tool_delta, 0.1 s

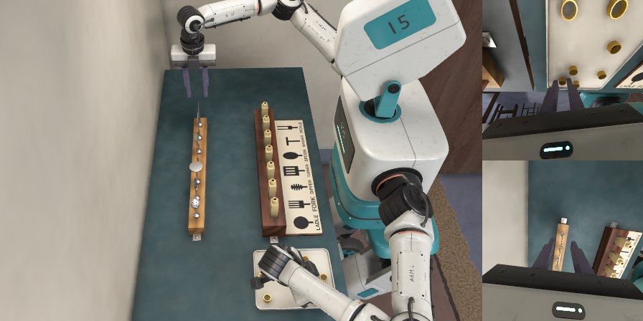R -139 927 1102, 0 100 0, 100 0 3, 42. L 206 1082 503, 51 85 15, -29 0 96, 22. Base. Camera 1106, 0 75 66, 100 0 0

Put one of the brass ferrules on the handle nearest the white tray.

R500500500500500500500 L500500500500500500492 B500500500
